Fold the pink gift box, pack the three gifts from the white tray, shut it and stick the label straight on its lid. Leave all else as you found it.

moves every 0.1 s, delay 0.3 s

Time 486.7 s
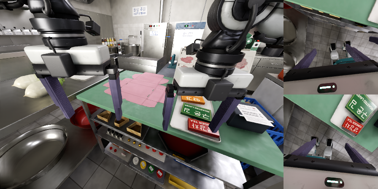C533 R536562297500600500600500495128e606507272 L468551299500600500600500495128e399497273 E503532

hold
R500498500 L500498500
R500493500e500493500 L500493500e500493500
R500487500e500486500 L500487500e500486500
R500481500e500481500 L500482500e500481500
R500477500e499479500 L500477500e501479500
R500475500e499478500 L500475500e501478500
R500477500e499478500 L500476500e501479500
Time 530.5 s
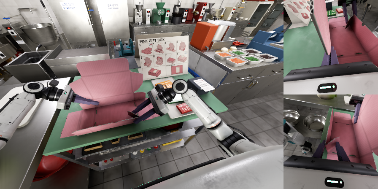C546 R491612314424562480474500597045e589601279 L436612340580556520524501403003e392577252 E485546

hold
R500500500500500500497
hold
hold
R499500501500500500495
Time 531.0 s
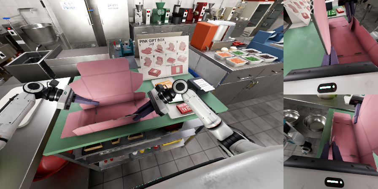C546 R491612314424562480474500597011e589601279 L436612340580556521525501403003e392578252 E485546

R499500501500500500495
R499500500
hold
hold
hold
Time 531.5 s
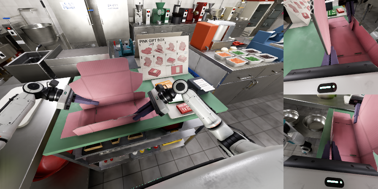C546 R491612315424562480475500597007e589601279 L436612341580556521525501403003e391578252 E485546

R499500500500499501523
hold
hold
hold
R500500500500500500497
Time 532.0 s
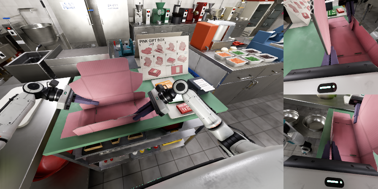C546 R491612315424562480475500597011e590601278 L436612341580556521525501403003e391578252 E485546

hold
hold
hold
R510493503e503498500
R529481507e514492502
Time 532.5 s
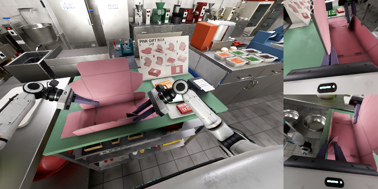C546 R491611314424561480475500597028e590601278 L436612340580556521525501403003e392578252 E485546

R539474513498502499472e520486505 Le498498500
R536474520494507497500
R526479528488513495500
R516486534483518493500
R509490538481522492500
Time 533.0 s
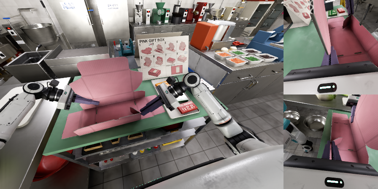C546 R503603319424562481478502597000e595598279 L437612341580556521525501403003e391577252 E485546

R506492539480523492500
R502495538480524493500
R497499537480524495500
R495503536480524496500
R494506536480523496500
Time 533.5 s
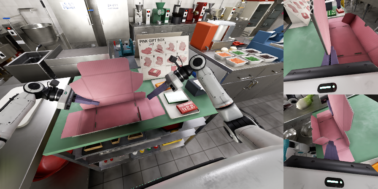C546 R510596338426566488517535592000e595589290 L437612340580556521525500403003e391577252 E485546

R491513537482522497500
R485525538485519499500
R482531523489518498500
R482529496495519494500
R485520473499520491500
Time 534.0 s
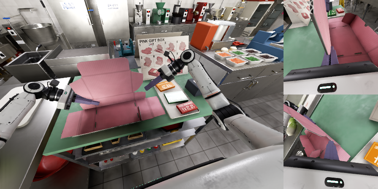C546 R506600358427568494553562558000e586584299 L437612340580556521525500403003e391577252 E485546

R488508459501520491500
R481501459500517491500
R465499468498511489500
R455500487497505488500
R453500508498501489500
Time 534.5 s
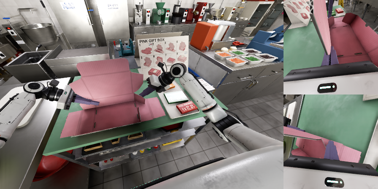C546 R498611349438577514577557530000e586592292 L437612340580556519523501403003e391577252 E485546

R465500515500499492500
R484500509
R498492498504501499540
R505478487511504497540
R511470482518505495540
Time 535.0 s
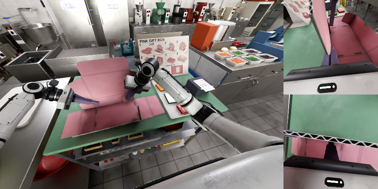C546 R478611348455588516588541523000e566588302 L436612341580556522526500403003e391577252 E485546

R516471482522506494540
R520478485523506493533
R524484489525506493500
R525494493526505492500
R524506496526504492500
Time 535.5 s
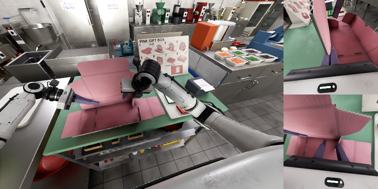C546 R483598340464582544593527525051e567587302 L437612340580556521525501403003e391577252 E485546

R518509497520502494500
R509504498510500497500
hold
hold
hold
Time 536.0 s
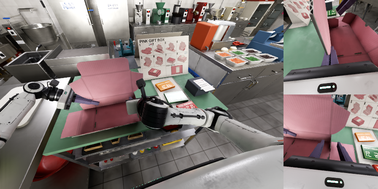C546 R494598337477559577597504526056e576589299 L437612340580556521525501403003e391577252 E485546

hold
R499515502503500500500
R498530504506501500500
R498535505507501500500
R498533504506500500488
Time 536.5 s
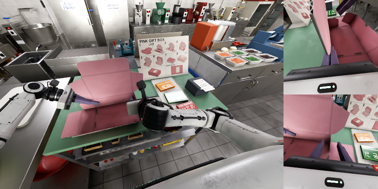C546 R494598337477558578597503526056e577589299 L437612340580556521525501403003e391577252 E485546

R499527503504499500500
R498520504501500500474
R497510507500500500500
R496503509500500500474
R496501514e497495507
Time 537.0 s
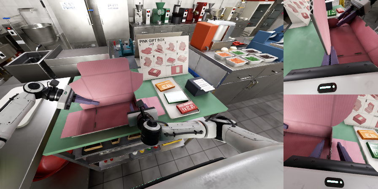C546 R493615339478550584597500525056e581595292 L437612340580556521525501403003e391577252 E485546

R494501518500500500496
R494502519
R494503517501500500492
R495502513
R497502508502501500500
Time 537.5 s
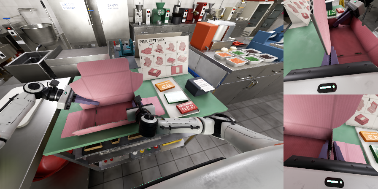C546 R491616346478551583597501526020e580593294 L437612341580556521525501403003e391577252 E485546

R499502505502501500488
hold
hold
hold
hold
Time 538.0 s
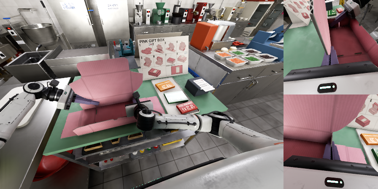C546 R490616351478551583597500525003e579592295 L436612341580556521525501403003e391577252 E485546

hold
L500501501500500500500
hold
hold
hold
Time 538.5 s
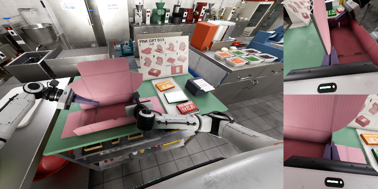C546 R490616350478551583597500525003e579592295 L436612341580556521525501403003e391577252 E485546

L500501501500500500522
hold
hold
hold
L493495499
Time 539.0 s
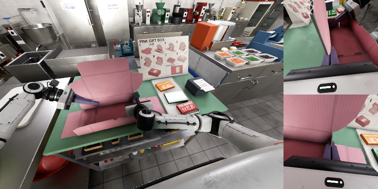C546 R490616351478551583597500525003e579592295 L436612341580556521525500403006e391577252 E485546

L476484495499500499500
L461475492498500499500
L457473492497500499500
L462480495494496500475
L474493500489486501500
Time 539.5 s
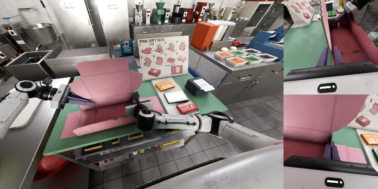C546 R489616350478551583597500526003e579592295 L429608339580556521525499403025e389575252 E485546

L484504504484478502500
L489510506481475502500
L495513507481475501500e492499487
L505519507481475500500
L512521503482475499500
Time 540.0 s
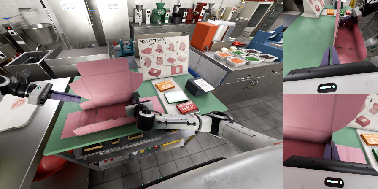C546 R489616351478551583597500526003e579592295 L414602338574562527547481414000e384569249 E485546

L515516493483474498500
L514509482485473497500
L514503476486473496500
L517500476486473495500
L524499480486473495500
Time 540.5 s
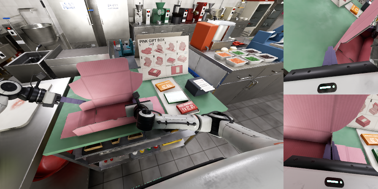C546 R489616350478551583597500526003e579592295 L418611338558572537580458457000e380571240 E485546

L530499488486475497500
L537500498485481500500
L538500512487488503500
L533500528492495506500
L523500533496499506500
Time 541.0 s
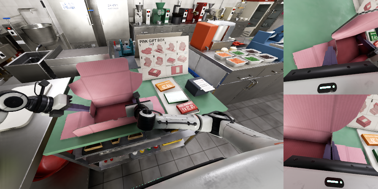C546 R489616351477551583596500526003e579592295 L431611328542580543585449511000e375570229 E485546

L512500520
L500495500498501500500
L493480480493504498500e491486498
L489471465489506497500
L487474457488506497500
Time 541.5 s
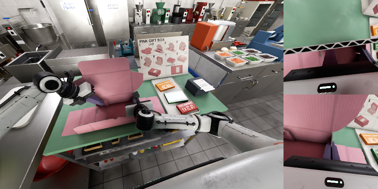C546 R490616351479551584597500524003e578592295 L443611338532588536588458523000e386571250 E485546

L486482453490505497500
L486492450494503498500
L486498448496502499500
L486500447496502499500
L487504450496502499500
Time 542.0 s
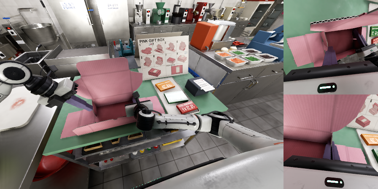C546 R489616351478551583597500525003e578592295 L437599318539590518588458523000e379564245 E485546

L491513457496502499500
L496522472496502498500
L498529498495502498500
L498527522495502499500
L499514538494503499500
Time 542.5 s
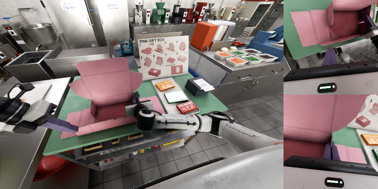C546 R489616351478551583597500526003e579592295 L431603293540591512588458522000e370559222 E485546

L505503542495502499500e518509549
L521499538
L536499525
L545500506501500501500
L541500493
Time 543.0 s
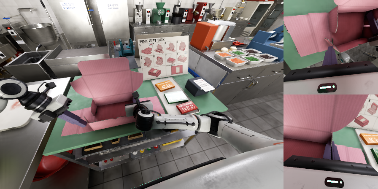C546 R490616351480551584597500523003e578593295 L433611307544590501587457523000e376566235 E485546

L522500493
hold
hold
L484480511511494499500
L467462521521489499530
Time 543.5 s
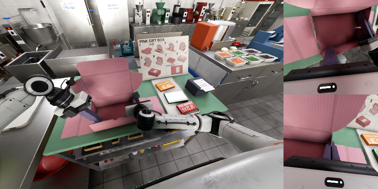C546 R489616351478551583597500526003e579592295 L450611309542591502588458523000e383569246 E485546

L453466520522489498500
L445482517518491496500
L440492514516491494500
L438496512516491494500
R501500500500501503500 L437500507514491494500
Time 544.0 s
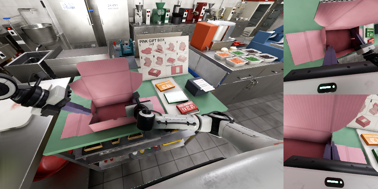C546 R489616351478551583597500526003e579592295 L434599316542585532584450522001e375565234 E485546

R502498500499501507500 L437504502513491494500e493476456
R502495501498500509500 L438506498512491494500e496476463
R502493501498500509500 L441509497511492497500
R502494501498500508500 L460527499506494507500
R502495501498500508500 L485542501500497516500
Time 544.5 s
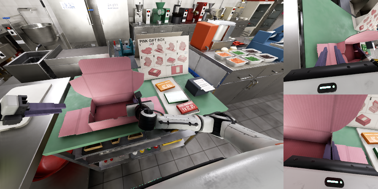C546 R490615350475550583597507525003e580592294 L400598320544567560573435520030e368556207 E485546

L517534506499499513500
L540516511500499505536
R500499499500500501500 L548503513
L545493512
R491497496 L538482510
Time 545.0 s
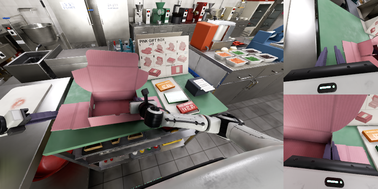C546 R491613351469550581595519525003e586592292 L391613321530568567580444520030e368555201 E485546

L519474509
R499502500501499498500 L509479505502499498500
R499504500502500494500 L506490502505497496500
R498505499503500493500 L507495502508495495500
R498504499503500493500 L512494503509494496500
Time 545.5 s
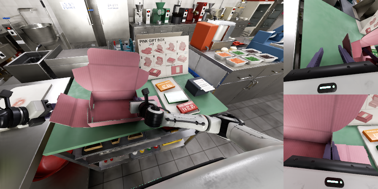C546 R491613351469550581595520525003e586592292 L409605327530567568580444521066e370561208 E485546

R499505500503501493500 L517494504508494497500
R499507500503501493500 L521494506508495497500
R499509500503500492500 L527497507508495498500
R499509500504501492500 L532500508507495500500
L536501510504496502500e518540519
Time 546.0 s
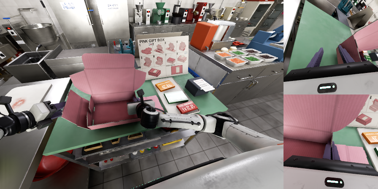C546 R490614351473551582596509526003e582592294 L415602328527555579574436520066e370562205 E485546

R501507500504500498500 L538502510502498503500
R498505499 L536508507500500505500
L520517505499499508494
L510518503499499511500
L504518502498498514490
